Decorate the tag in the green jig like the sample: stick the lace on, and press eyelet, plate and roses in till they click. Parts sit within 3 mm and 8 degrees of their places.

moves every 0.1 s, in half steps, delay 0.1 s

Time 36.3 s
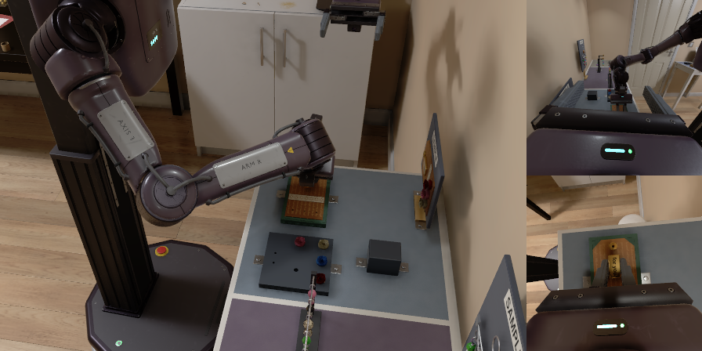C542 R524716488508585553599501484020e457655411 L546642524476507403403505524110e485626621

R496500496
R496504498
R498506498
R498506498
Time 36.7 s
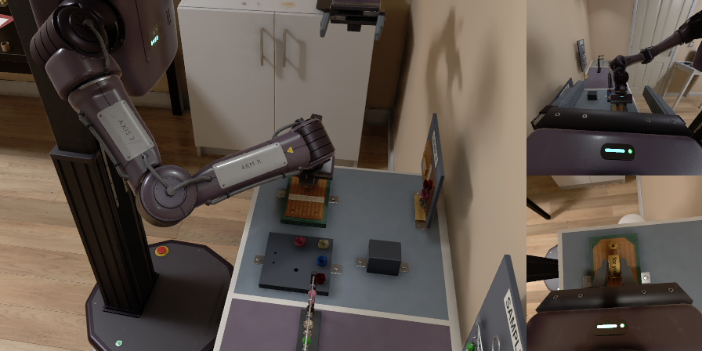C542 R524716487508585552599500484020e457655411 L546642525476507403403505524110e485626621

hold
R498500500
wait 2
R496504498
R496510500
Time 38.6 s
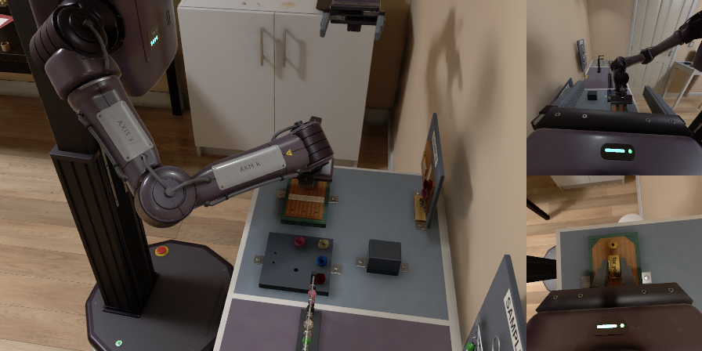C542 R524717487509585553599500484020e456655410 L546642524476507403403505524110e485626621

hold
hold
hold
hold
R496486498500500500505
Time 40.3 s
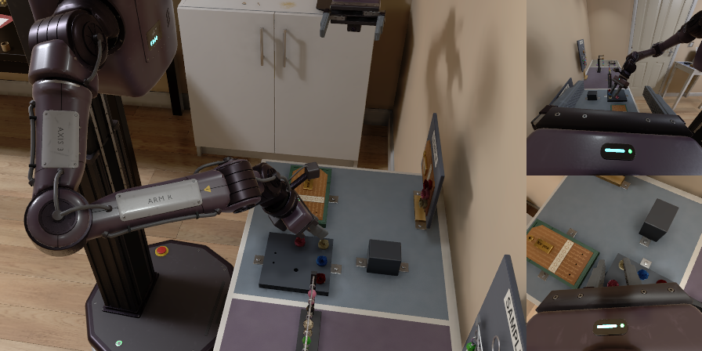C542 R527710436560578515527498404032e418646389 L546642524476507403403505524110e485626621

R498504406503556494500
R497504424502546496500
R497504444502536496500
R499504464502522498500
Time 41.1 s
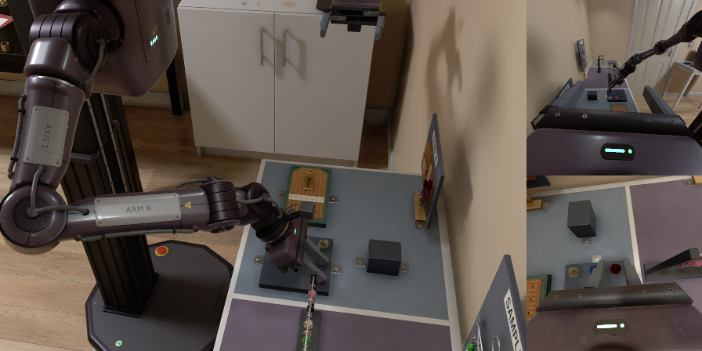C542 R527712415565575490484501401032e412644388 L546642524476507403403505524110e485626621

hold
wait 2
R498514500
R498528500
R498526500
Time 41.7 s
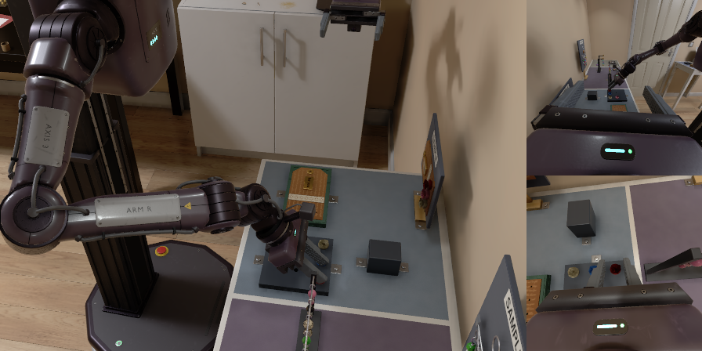C542 R527713415565575490484500401032e412644388 L546642524476507403403505524110e485626621

R498514500
R496506500
hold
hold
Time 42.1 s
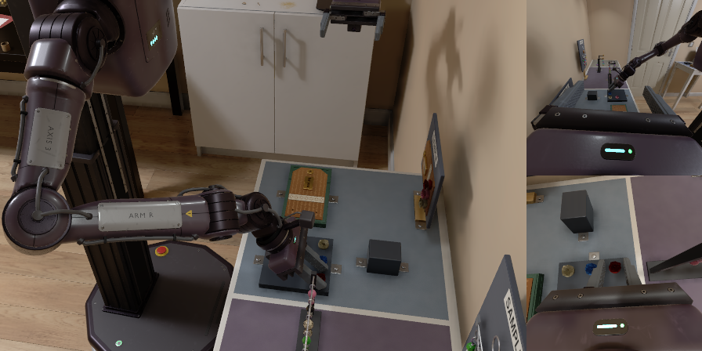C542 R527717415565575490484500401032e412646389 L546642524476507403403505524110e485626621

R498498500498500500467
hold
R498498500500500500500
R498498500
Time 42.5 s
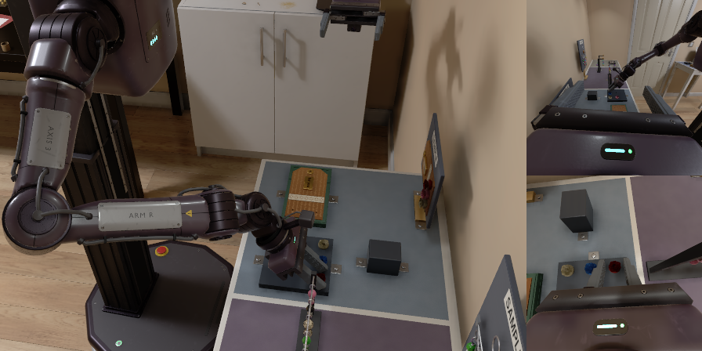C542 R527717415565575489484499401032e412646389 L546642524476507403403505524110e485626621

hold
hold
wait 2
R498484500
R498472502
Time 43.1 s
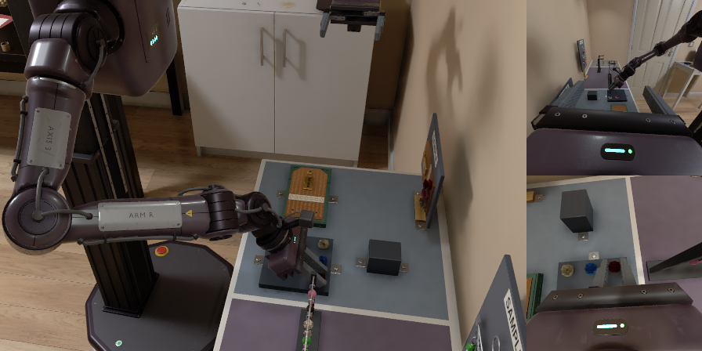C542 R527717415565575489484500401021e412646389 L546642524476507403403505524110e485626621

R497468516
R495470537
R493476557
R492484571
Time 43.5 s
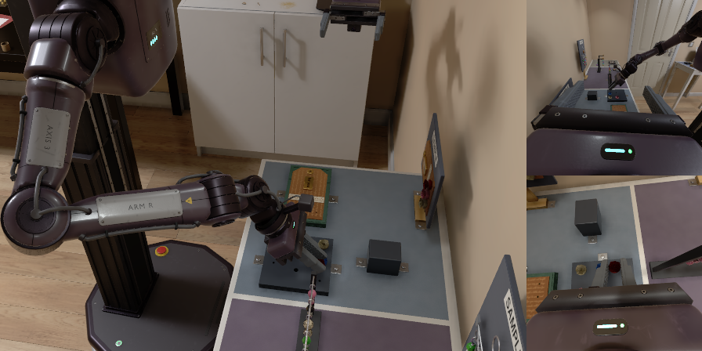C542 R526710421565575489484500401021e413645388 L546642524476507403403505524110e485626621

R491492583
R492498589
R490500591
R490498589
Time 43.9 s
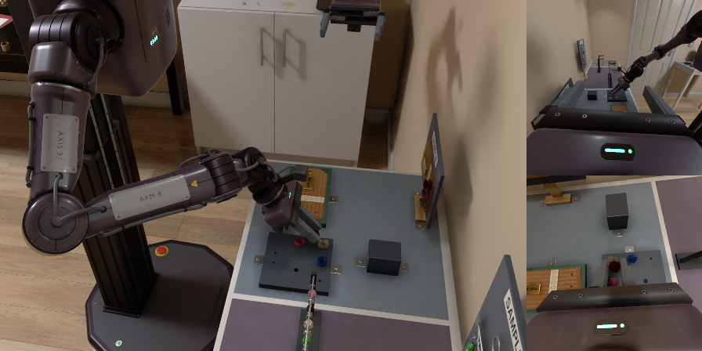C542 R525709439565575489484500401021e416652393 L546642524476507403403505524110e485626621

R491504581
R492510573
R493514559
R494516543
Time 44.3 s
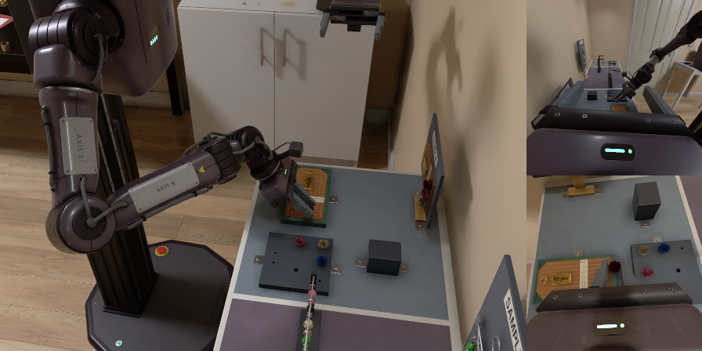C542 R523711457565575489484500401021e424658398 L546642524476507403403505524110e485626621

R494514527
R495510516
R497504508
R496502504
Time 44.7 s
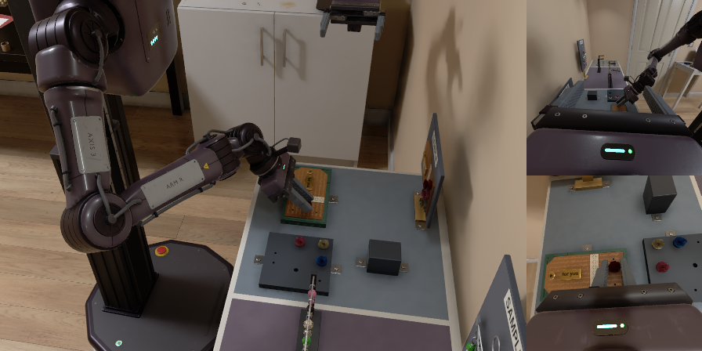C542 R523713463565575489484500401021e429659400 L546642524476507403403505524110e485626621

hold
hold
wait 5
R508500497
R518502494
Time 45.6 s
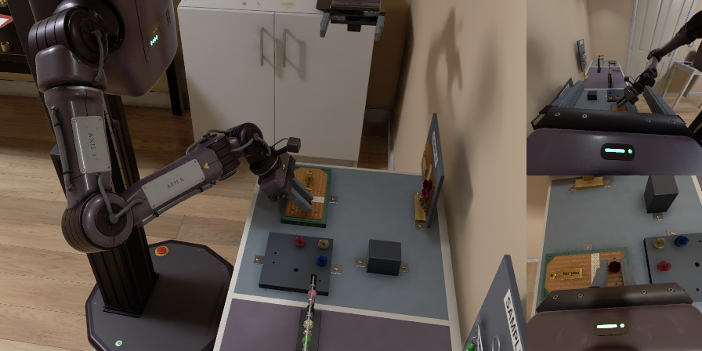C542 R523714463565575489484500401021e430659400 L546642524476507403403505524110e485626621

R520502496
R518500496
R512500497
R506500497
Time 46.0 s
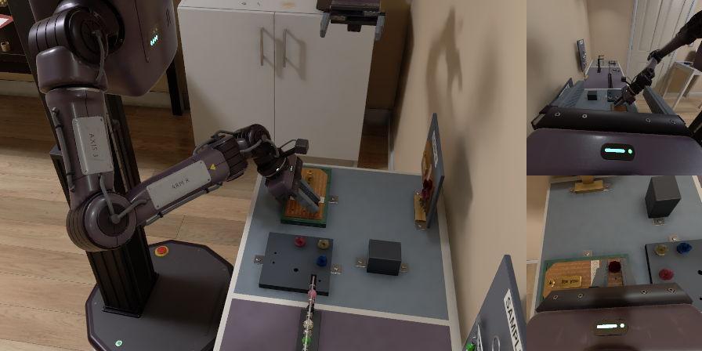C542 R527714462565575489484500401021e431661402 L546642524476507403403505524110e485626621

R502502498
R500504500
R498506500
R498506498
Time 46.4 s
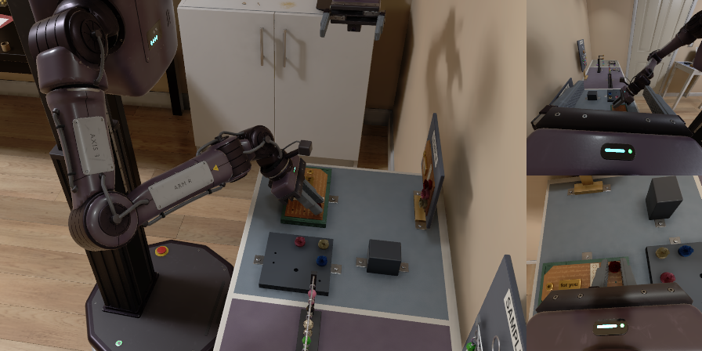C542 R529715462565575489484500401021e431661403 L546642524476507403403505524110e485626621

R498504498
R498504500
hold
hold
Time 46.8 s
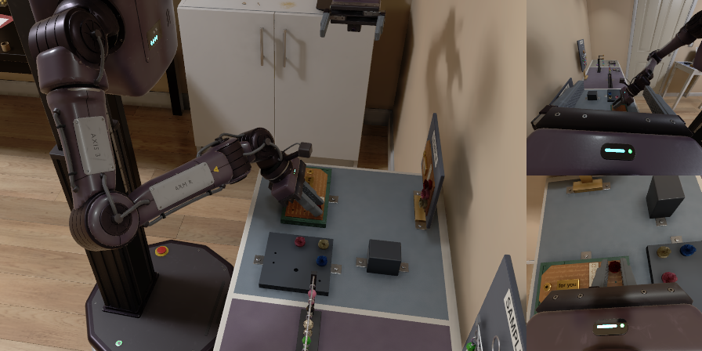C542 R529716462565575489484500401021e432661403 L546642524476507403403505524110e485626621

hold
R496504498
R496508498e495508507
R496512498e495508507
R496516498e499506506
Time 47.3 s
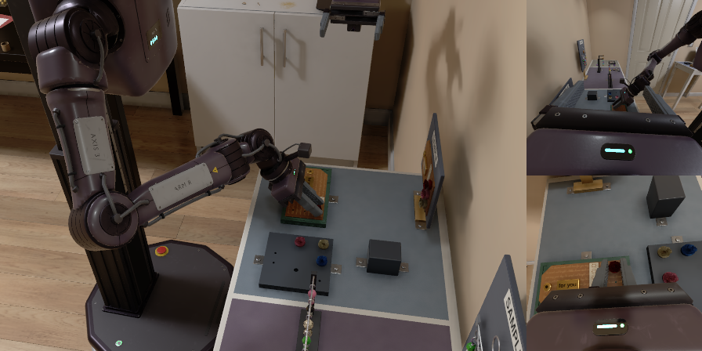C542 R529716462566575489484500401021e431661403 L545642524476507403403505524110e485626621

Re500504504
hold
R496508498
R496502498
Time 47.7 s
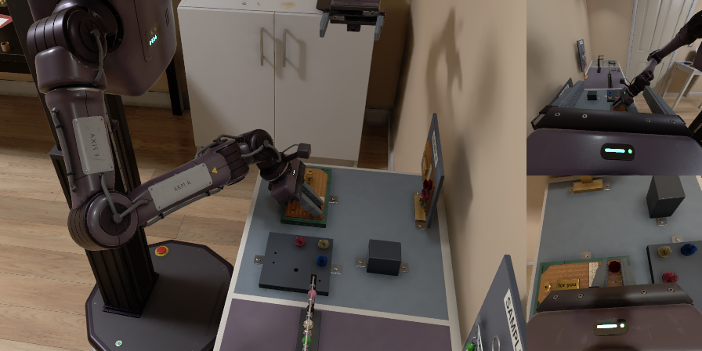C542 R529716462566575489484500401021e431661403 L545642524476507403403505524110e485626621

R496500498
hold
hold
hold
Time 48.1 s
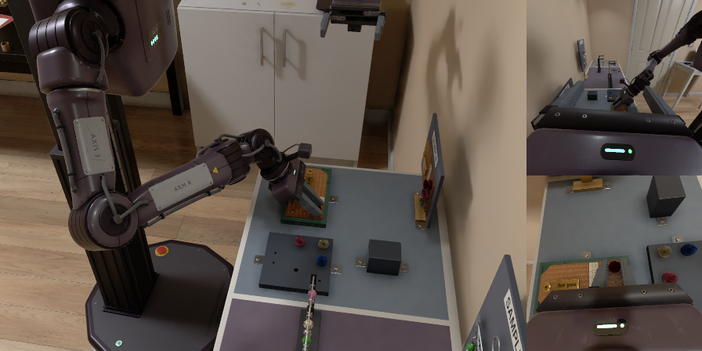C542 R529716462565575489484500401021e431661403 L546642524476507403403505524110e485626621

hold
R498502500
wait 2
R498502498500500502510
R498502498500500502507
R498502498500500500500
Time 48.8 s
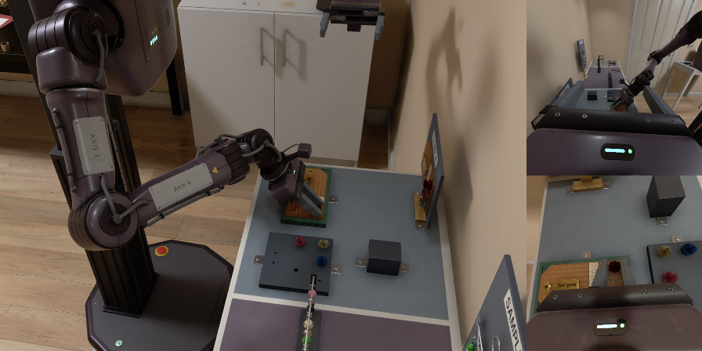C542 R529716462565575490484500401021e431661403 L546642524476507403403505524110e485626621

hold
hold
R498500500
hold
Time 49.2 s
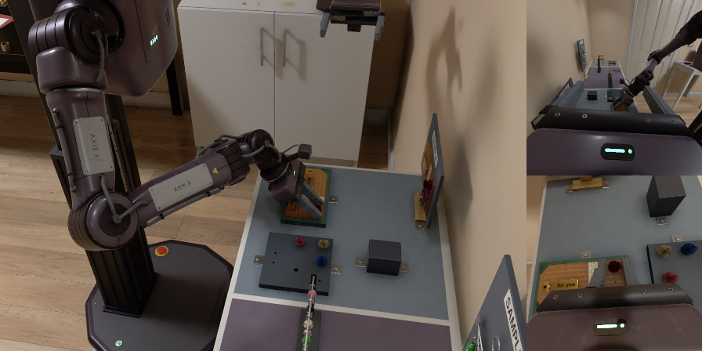C542 R529717462565575489484500401028e431661403 L546642524476507403403505524110e485626621

hold
hold
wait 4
R498486498500500500505
R498476496
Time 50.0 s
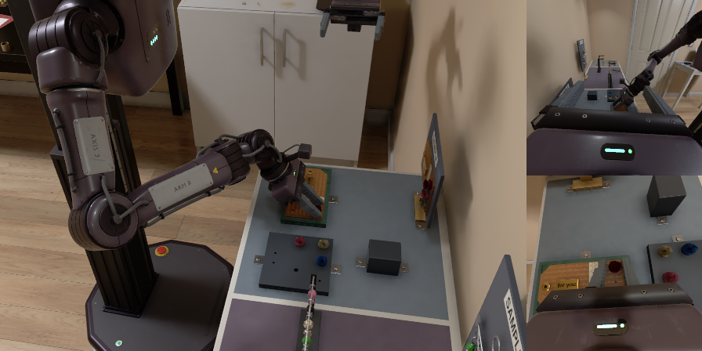C542 R528717462565576489484500401028e431661403 L546642524476507403403505524110e485626621

R493474485
R485476469
R476480454
R471488442500500502500
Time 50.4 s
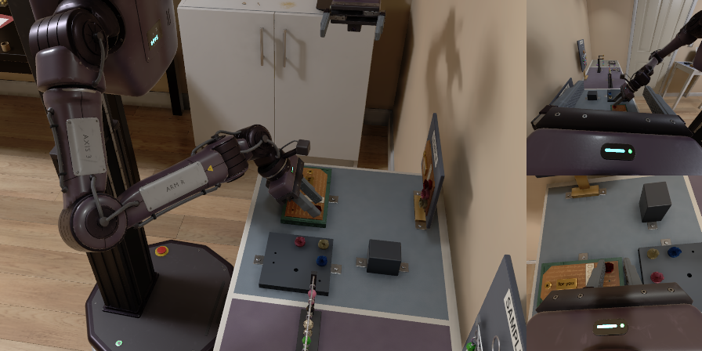C542 R527711458565575489484500401033e427661401 L546642525476507403403505524110e485626621

R470496438
R473502440
R477506450e466478481
R481506462500500502500e475484488
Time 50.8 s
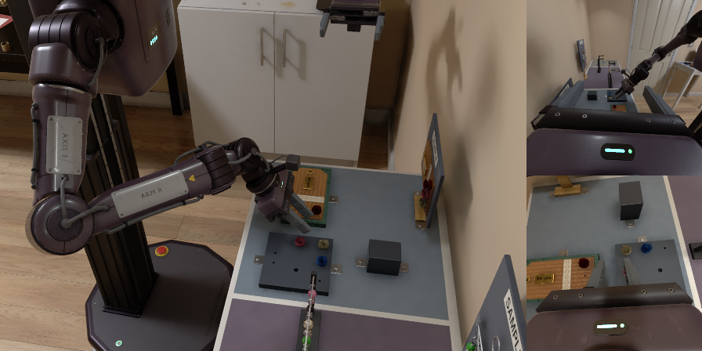C542 R521711444564576489484500401033e417655395 L546642524476507403403505524110e485626621

R486504477
R493504487
R495502492
R498500496
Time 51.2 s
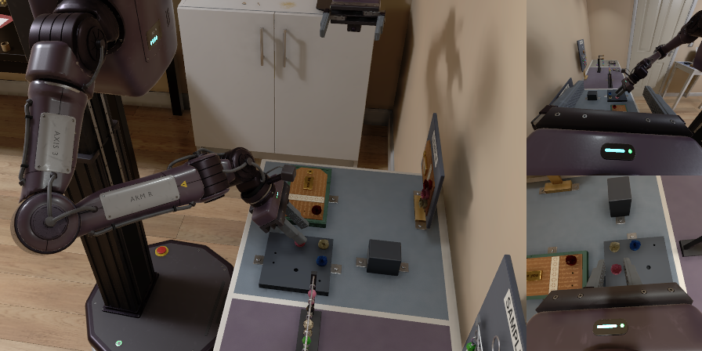C542 R519712440563577490484500401033e413652393 L546642524476507403403505524110e485626621

hold
hold
hold
R496514500
R496528500
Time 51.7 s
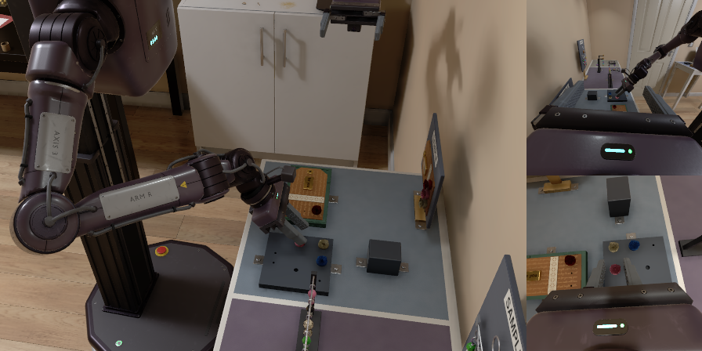C542 R519712439563577490484500401033e413651393 L546642524476507403403505524110e485626621

R498526498
R498514498
R498506500
hold
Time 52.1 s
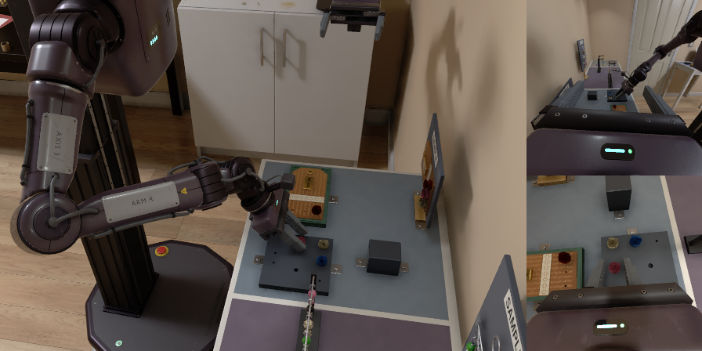C542 R518717439563577490484500401033e413652393 L546642524476507403403505524110e485626621

hold
R498498500500500500467
hold
hold
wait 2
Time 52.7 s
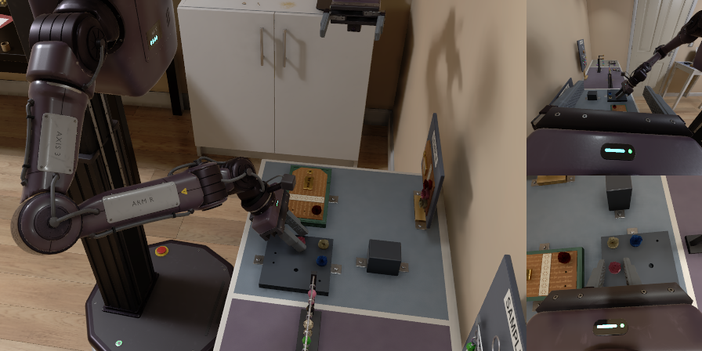C542 R518717439563577490484500401026e413652393 L546642524476507403403505524110e485626621

hold
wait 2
R498490498
R496482502
R495478514
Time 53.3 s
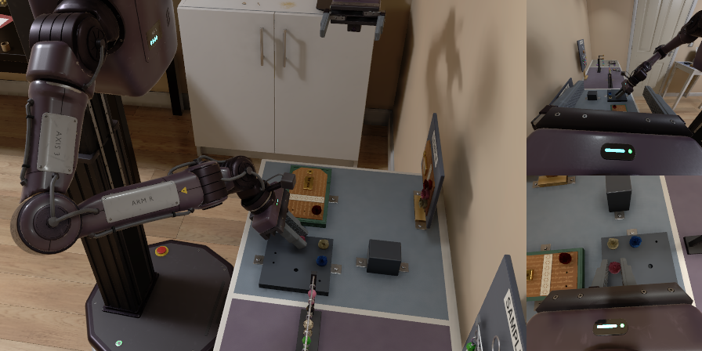C542 R519716439563577490484500401021e413652393 L546642524476507403403505524110e485626621

R495480533
R494484551
R494490563
R494496567
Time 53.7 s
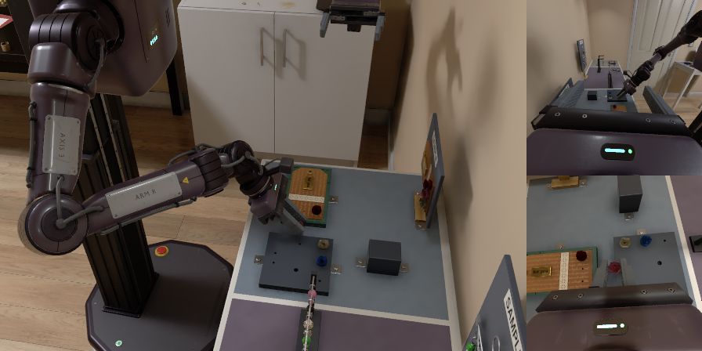C542 R518712448563577490484500401021e415654395 L546642524476507403403505524110e485626621

R494502565
R495506553
R495508539
R496506526
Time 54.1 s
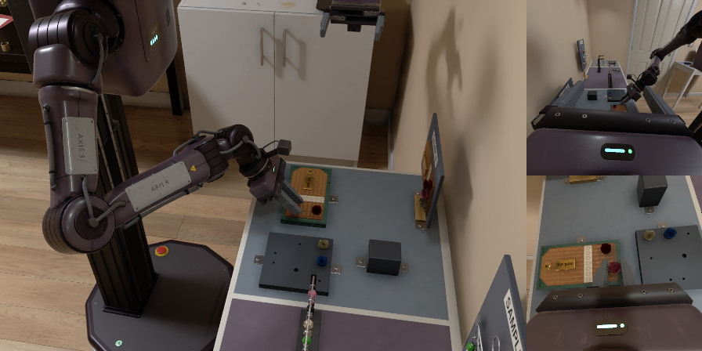C542 R517713461563577489484500401021e423658398 L546642524476507403403505524110e485626621

R495502514
R497500508
R496502504
hold
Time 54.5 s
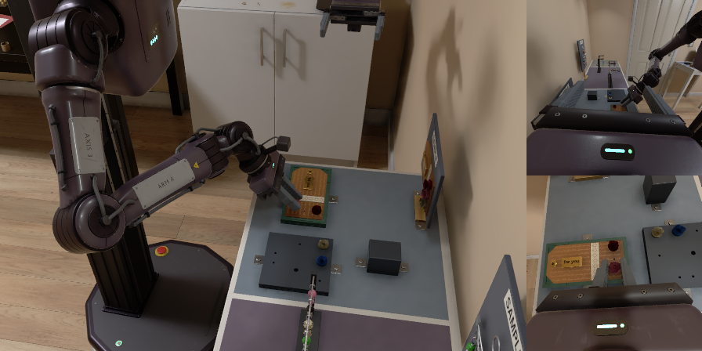C542 R517713464563577490484500401021e427658399 L546642524476507403403505524110e485626621

hold
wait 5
R508500497
R516500497
R518500496e495518516
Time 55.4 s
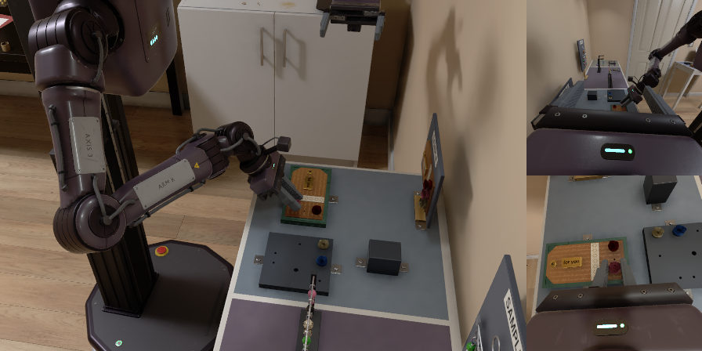C542 R518714464563577490484500401021e427659400 L546642524476507403403505524110e485626621

R516500497e495516514
R512500497e499510510
R508500497e501506508
R502504500e500504504
